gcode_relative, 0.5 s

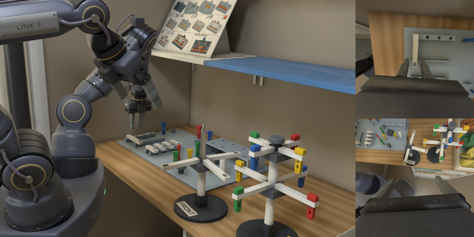R 308 -133 405, 38 41 -83, 73 -68 0, 110. L 208 616 108, -11 16 -98, 83 56 0, 30. Base. Camera 405 -973 597, -1 96 -28, 100 1 2

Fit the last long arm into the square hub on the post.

T1 G91 G1 X-0.1 Y0.3 Z0.1
T2 G91 G1 X-24.7 Y35.3 Z-20.8 A0.5 B0.4 C2.2 S30.1
